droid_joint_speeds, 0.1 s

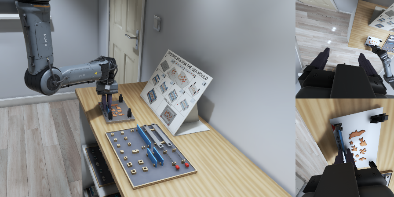R joints -4 4 -34 93 -17 -87 -34, 322 -33 42, 0 0 -100, 100 -7 0, 14. L joints 153 49 -142 106 -83 35 131, 440 374 555, 0 0 -100, 0 -100 0, 94. Torso joints 726. Base. Camera -6 -1152 665, 39 81 -44, 91 -40 8

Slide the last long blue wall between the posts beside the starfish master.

[-0.03, -0.01, 0.02, 0.08, -0.01, -0.07, -0.01, 0.85, 0.00, 0.00, 0.00, 0.01, 0.00, 0.00, 0.01, 0.00, 0.001, 0.000, 0.000, 0.00]
